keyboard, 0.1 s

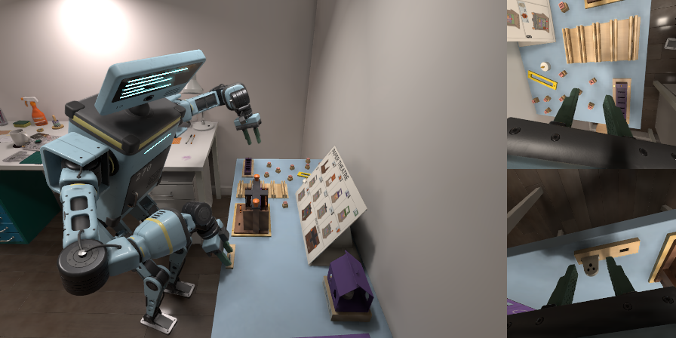R -89 740 626, 41 91 -1, 2 1 100, 45. L 1 559 1139, 30 95 -9, -90 31 32, 38. Base. Camera 778, 0 53 85, 100 0 0

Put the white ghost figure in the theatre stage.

R> d1 f3 w1
